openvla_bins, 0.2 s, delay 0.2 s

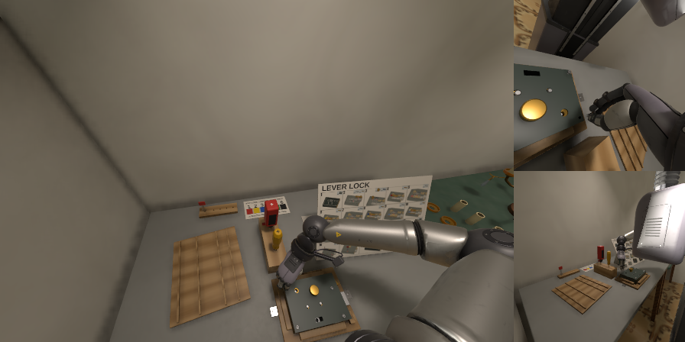R 95 333 518, 0 73 68, -73 46 -50, 2, tips 12 33 104, 19 47 105, 5 48 105, -8 35 51. Base. Camera 1513, 0 -73 -68

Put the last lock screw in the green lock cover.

128 128 128 128 128 128 2 128 128 128 128 128 128 128 128 128 128 128 128 128 128 128
